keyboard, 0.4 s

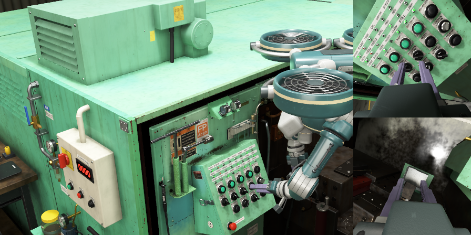R 468 1064 1585, 16 95 -28, -80 29 52, 34. L 260 1025 1519, -58 40 71, 73 65 23, 28. Camera 2190, -3 41 91, 100 6 0

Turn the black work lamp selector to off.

R> f36 L> f37
